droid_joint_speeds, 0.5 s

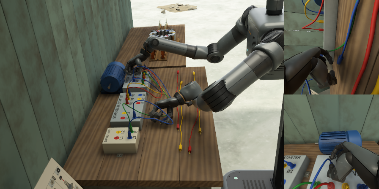R joints 32 23 -2 79 44 -68 36, 715 -227 88, 4 65 -76, 97 -22 -14, 4, tips 17 32 107, 25 61 109, 6 44 75, -13 40 67. L joints 57 47 -98 109 -4 -94 71, 554 160 23, 34 69 -64, -94 28 -20, 10, tips 17 -28 107, 26 -65 109, 6 -44 75, -13 -40 67. Torso joints 648. Base. Camera 405 1353 814, 15 -87 -47, -99 -12 -10

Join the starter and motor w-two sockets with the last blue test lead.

[0.00, 0.00, 0.00, 0.00, 0.00, 0.00, 0.00, 0.96, 0.000, 0.000, 0.000, 0.000, 0.000, 0.000, 0.000, 0.000, 0.000, 0.000, 0.000, 0.000, -0.01, -0.24, -0.02, -0.10, 0.04, -0.17, 0.04, 0.89, 0.000, 0.000, 0.000, 0.000, 0.000, 0.000, 0.000, 0.000, 0.000, 0.000, 0.000, 0.000, -0.001, 0.000, 0.000, 0.000]
